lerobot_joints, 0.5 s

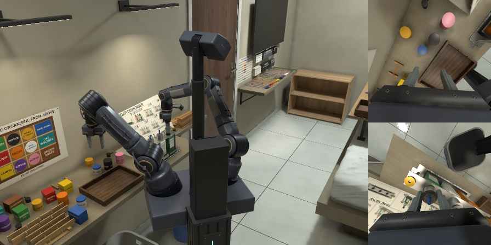R joints -25 54 5 67 -23 70 143, 541 22 166, 0 0 -100, -97 26 0, 37. L joints 62 20 45 94 -36 69 -29, 404 439 194, -1 -1 -100, -39 -92 1, 55. Torso joints 580. Base. Camera -1138 338 982, 88 -22 -41, -25 -97 -2
{"right_j1.pos": -24.8, "right_j2.pos": 54.2, "right_j3.pos": 5.0, "right_j4.pos": 67.2, "right_j5.pos": -23.0, "right_j6.pos": 70.2, "right_j7.pos": 143.4, "right_grip.pos": 33, "left_j1.pos": 61.9, "left_j2.pos": 20.2, "left_j3.pos": 45.2, "left_j4.pos": 94.3, "left_j5.pos": -35.6, "left_j6.pos": 68.6, "left_j7.pos": -29.2, "left_grip.pos": 50, "t1.pos": 580.2, "forward.pos": 0.0, "left.pos": 0.0, "turn_left.pos": 0.0}

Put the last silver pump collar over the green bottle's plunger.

{"right_j1.pos": -24.8, "right_j2.pos": 54.3, "right_j3.pos": 5.0, "right_j4.pos": 67.2, "right_j5.pos": -23.1, "right_j6.pos": 70.1, "right_j7.pos": 143.4, "right_grip.pos": 47, "left_j1.pos": 61.9, "left_j2.pos": 20.2, "left_j3.pos": 45.2, "left_j4.pos": 94.3, "left_j5.pos": -35.6, "left_j6.pos": 68.6, "left_j7.pos": -29.2, "left_grip.pos": 50, "t1.pos": 580.2, "forward.pos": 0.0, "left.pos": 0.1, "turn_left.pos": 0.0}
